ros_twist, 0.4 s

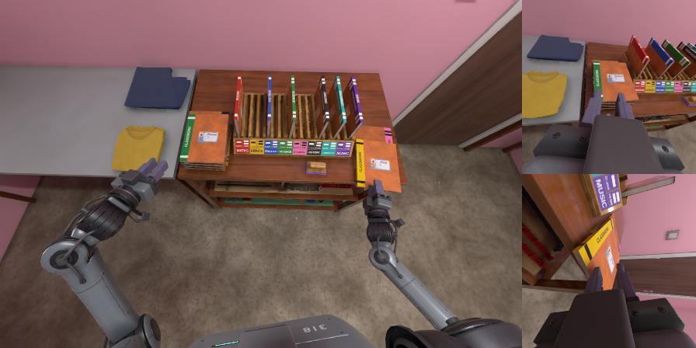R 382 -495 62, 87 -40 -29, 26 -12 96, 28. L 495 273 255, 83 -34 -44, -37 -93 1, 28. Base. Camera 215 -8 789, 36 -5 -93, -14 -99 0

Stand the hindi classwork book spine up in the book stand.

right_twist: {linear: {x: -0.040, y: 0.046, z: -0.091}, angular: {x: -0.26, y: -0.54, z: -0.02}}
right_gripper: {position: 0.028}
left_twist: {linear: {x: 0.000, y: 0.000, z: 0.000}, angular: {x: 0.00, y: 0.00, z: 0.00}}
left_gripper: {position: 0.028}
cmd_vel: {linear: {x: 0.000, y: 0.000}, angular: {z: 0.000}}
